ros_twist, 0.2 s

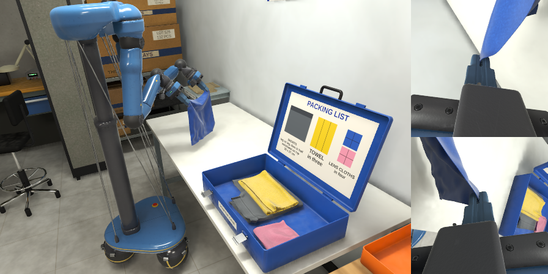R 341 -134 333, 62 -25 -74, 45 -66 60, 2. L 524 30 334, 62 -26 -74, -46 66 -60, 2. Base. Camera -90 -1643 850, 30 85 -43, 93 -36 -7

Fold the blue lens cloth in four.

right_twist: {linear: {x: 0.000, y: 0.000, z: 0.000}, angular: {x: 0.00, y: 0.00, z: 0.00}}
right_gripper: {position: 0.000}
left_twist: {linear: {x: 0.000, y: 0.000, z: 0.000}, angular: {x: 0.00, y: 0.00, z: 0.00}}
left_gripper: {position: 0.003}
cmd_vel: {linear: {x: 0.000, y: 0.000}, angular: {z: 0.00}}
